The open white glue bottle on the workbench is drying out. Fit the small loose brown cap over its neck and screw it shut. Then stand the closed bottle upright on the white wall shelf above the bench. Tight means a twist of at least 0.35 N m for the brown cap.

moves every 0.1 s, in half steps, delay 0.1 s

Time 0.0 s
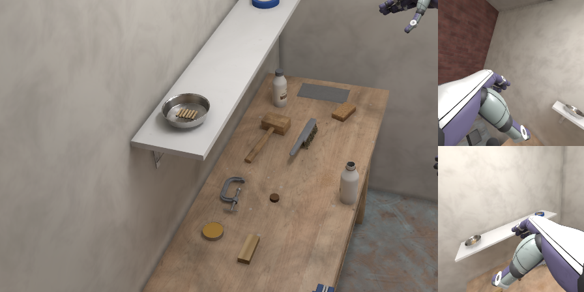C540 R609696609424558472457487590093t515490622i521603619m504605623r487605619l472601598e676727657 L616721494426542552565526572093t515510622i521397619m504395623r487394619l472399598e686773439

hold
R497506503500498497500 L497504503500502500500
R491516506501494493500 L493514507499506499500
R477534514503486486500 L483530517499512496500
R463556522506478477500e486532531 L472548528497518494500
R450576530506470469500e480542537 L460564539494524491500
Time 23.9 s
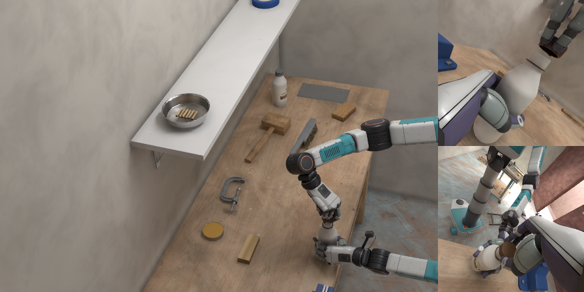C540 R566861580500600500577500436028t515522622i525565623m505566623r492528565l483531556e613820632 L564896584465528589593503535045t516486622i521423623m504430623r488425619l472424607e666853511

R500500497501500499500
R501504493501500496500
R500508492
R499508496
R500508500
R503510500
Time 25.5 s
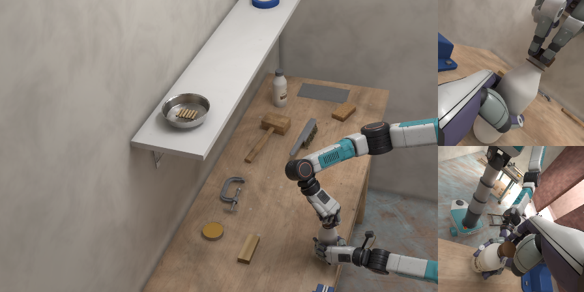C540 R566867579502600500575499434028t515522622i525565623m505566623r492528565l483531556e614823633 L564896584465528590594503535045t516486622i521423623m505430623r488425619l472424607e666853511

R499504501501602501500
R500504500499602501500e555500592
R497504497499604501500
R499504499499602501500
R499504499499596501500
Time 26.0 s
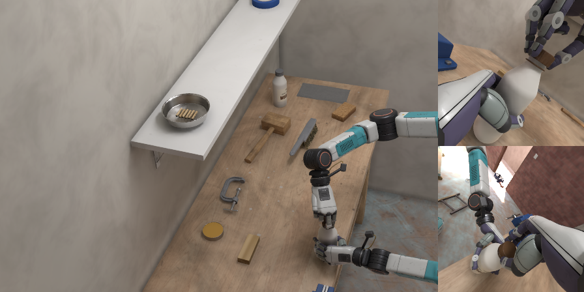C540 R565867579501600500490500400028t514522622i525565623m506566623r492529564l483531556e628823655 L564896584466528590594503535045t516486622i521423623m505430623r488425619l472424607e666853510

R499504499499588501500
R499504499499586501500e521498521
R497504500499586501500
R497504500499588501500
R497504500500594500500
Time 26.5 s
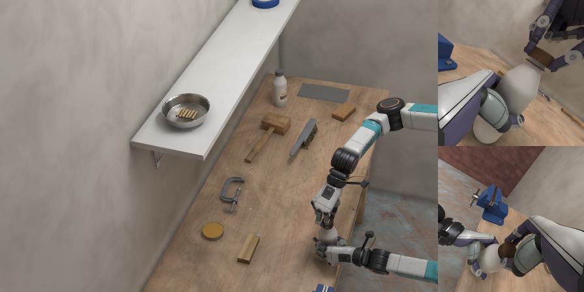C540 R565867579500600500421500439028t513522622i525564623m506566623r492529564l483531556e632823660 L564896584465528590594503535045t515486622i521423623m505430623r488425619l472424607e666852510

R497504500501600501500t507535486
R496504501501604501500
R496502501500604503500
R497502503501604501500 Lt494470491i501509499r500507499l500505501
R499502501501590501500t509535486
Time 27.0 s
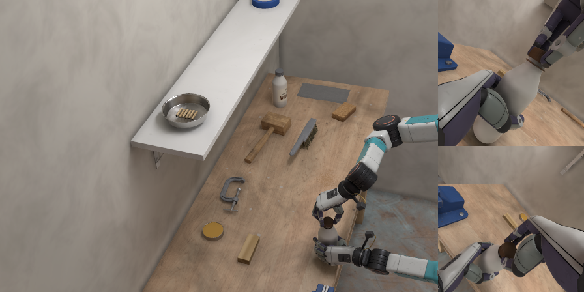C540 R564867579500600499407501536028t513522622i525564623m506566623r492529564l483531556e626836642 L564896584465528590594503535045t515486622i521423623m505430623r488425619l472424607e666852510

R500502500501552501500
R500502500501518501500 Li501509500l501503500
hold
hold
R500500500500500500500
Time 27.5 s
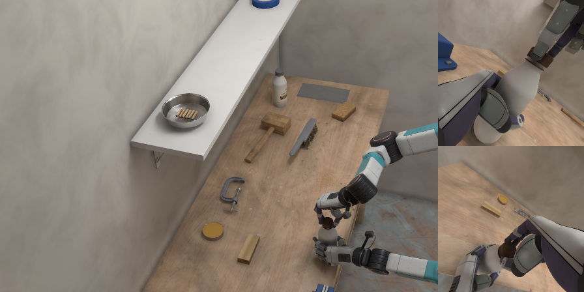C540 R564867579500600500418500557028t515521622i525564623m506566623r492529564l483531556e624839636 L564896584466528590594503535045t515486622i522422623m505430623r487425619l472423607e666852510

hold
R500500500
hold
R500498500
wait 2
Ri496479494
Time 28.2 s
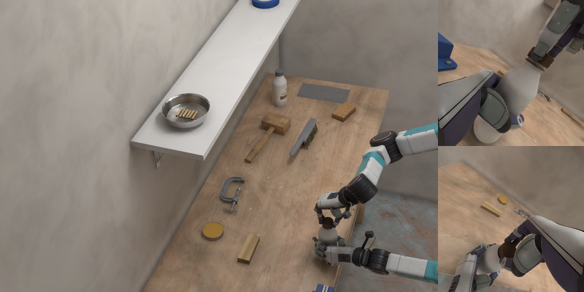C540 R564867579500600500418500557028t515521622i525564623m506565623r492529564l483531556e624839636 L564896584465528590594503535045t515486622i522422623m505430623r487425619l472423607e666852510

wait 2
Lt495471491i499510499m500518493l502503500
hold
Rt505534487i497481494m500487495
R500500500500498500500t502517496i498491498m500494498r500500499 Lt495471492l502506501
R500502500t500499500i499500500m500501500r500500501
R500502497501498501500i500501500r499500500
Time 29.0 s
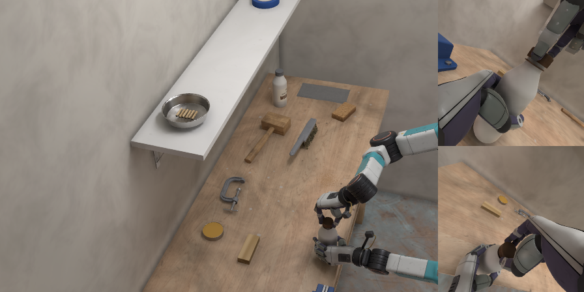C540 R564867580500600500417501556029t515520622i524564623m505565622r492529564l483531556e624839636 L564896584465528590594503535045t515486622i521423623m504430623r487425619l472423607e666853511

R500502497m500501500r500500499 Ll501503500
Rt501500500i500501500m500501500r500500499
Ri500502500m500502500r501500500
Rt501497500i500506500m500506500r500500502l500500502
Rt500496499i500512499m501510500r499501505l500499506
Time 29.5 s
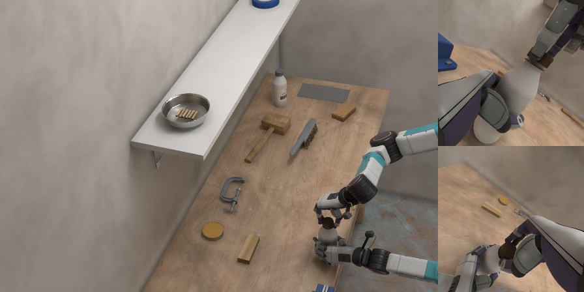C540 R564868579500600500417500555034t515518623i524566623m505568623r493528565l483531556e624839636 L564896584465528590594503535045t515486622i521423623m504430623r487425619l472423607e666853511

R500500500500474500500t500494500i500513500m501512500r499501505l499500506
R501500501500436500500t500497500m501508500r499502509l499501507
R503500503499410499500t499500500i500504500l500500504
R503498503499400499500t500502500r499502506l500500506
R503498500500398500500r500501504l500501506
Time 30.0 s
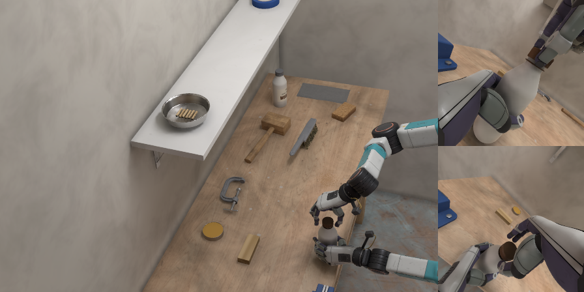C540 R564868579500600501400500509051t515514622i524580623m506580623r492530575l482531564e630832651 L564896584465528589593504535045t515486622i521423623m504430623r487425619l472423607e666853511

R501498499497398500500l500501506
R501498499497402500500l500501502e513448544
R500496500497408500500l500501502e497442528
R499496501497412500500e487448513
R499496501499416501500
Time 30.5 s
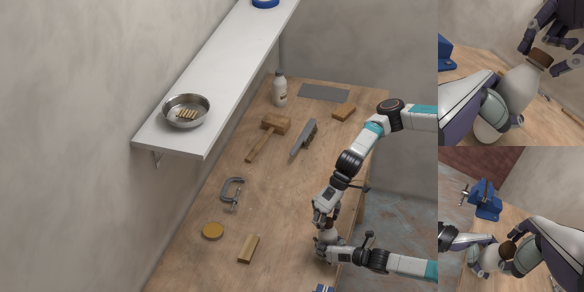C540 R565868579500600501432501427050t515515622i524580623m506580623r492531578l482532570e631818661 L564896584465528589593504535045t515486622i521423623m504430623r487425619l472423607e666853511

R500498500500418500500l500500501
R501500501499412499500
R500498500499404499500
R501498499500398500500
R500500497500398500500
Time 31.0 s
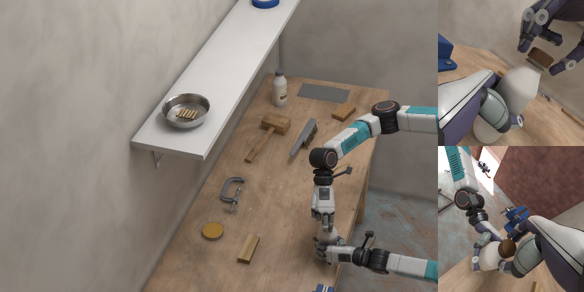C540 R565868579500600500519500402050t515515622i524580623m506580623r492531579l482532570e622822649 L564896584465528589593504535045t515486622i521423623m504430623r487425619l472423607e666853511

R501500499500416500500
R501498499500436500500 Lt496471492
R501500501501446501500
R500500500501450501500
R501498499503468500500
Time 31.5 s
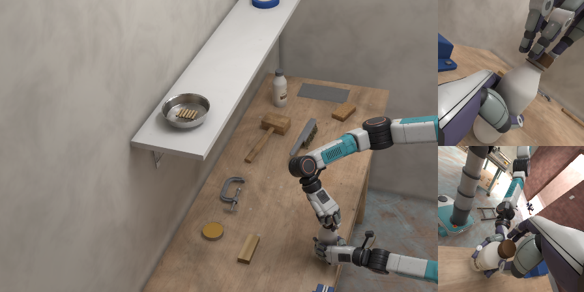C540 R565868579500600499573500432050t515515622i524580623m506580623r492531579l482532571e613822632 L564896584465528589593504535045t515486622i521423623m504430623r487425619l472423607e666853511

R501498499503488500500
R501500501500498500500
hold
Ri500499500m500499500
R500500500500502500500t500504500i500495500m500496500
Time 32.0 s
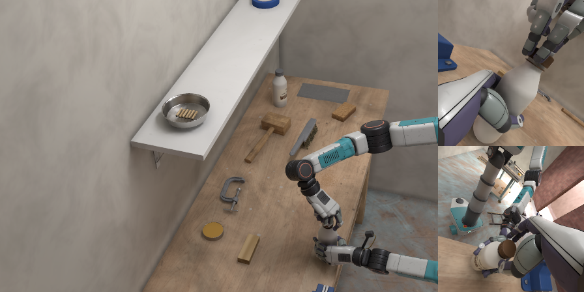C540 R565868579500600500577500436050t515515622i524580623m506580623r492531579l482532571e613821631 L564896584465528589593504535045t515486622i521423623m504430623r487425619l472423607e666853511

R501500501500504500500m500495500e500492508
Rt500504500i500495500m500495500e503494508
R500498503i500495500m500495500
Ri500495500m500495500
Rt500502500i500495500m500495500
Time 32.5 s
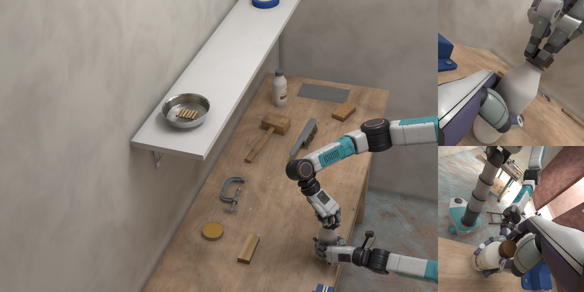C540 R565868579500600500576500435038t515519622i524572623m506573623r492531579l482532571e613821632 L564896584465528589593504535045t515486622i521423623m504430623r487425619l472423607e666853511

Rt500505500i500495500m500495500
Ri500499500m500495500
Rt499506500m500495500
Rt501513497i499492499m500494498r500500498l500500499
Rt503528489i498483496m499486494r500499496l501499497
R500500500500504500500t503531487i498481495m499484493l502499496
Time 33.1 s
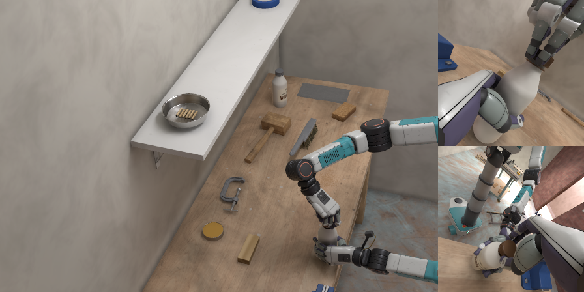C540 R565868579500600500576500435030t515523622i524569623m506569623r492531577l482532569e613821632 L564896584465528589593503535045t515486622i521423623m504430623r487426619l472423607e666853511

R500500500500528500500t503533487i497480495m499482493r500499496l502499496
R501498501501560501500t504533487r500499496l502499496 Ll500502500
R501498501500580500500t505537484i496479494m499480492r500499496l501499496
R501500501500588500500t506541480i497477493m499478490r500499496l501499496
R500500500500590500500t506543478i497475492m500477489r500499496l501499496e546490578
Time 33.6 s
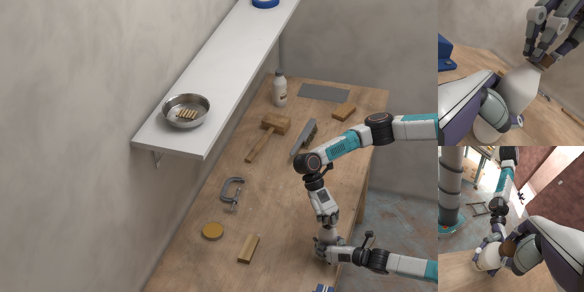C540 R565868579500600501531501405028t515524622i524567623m505567623r492529572l484530563e621822646 L564896584465528589594503535045t515486622i521423623m504430623r487426619l472423607e666852511

R501498499499588501500r500499496
R501498501499588501500r500499496l500500498
R501500501499588501500t508543478i493477493r500499496
R501500499499584501500
R503500497500582500500t512543477m494475488r500500496l500501499e523504520
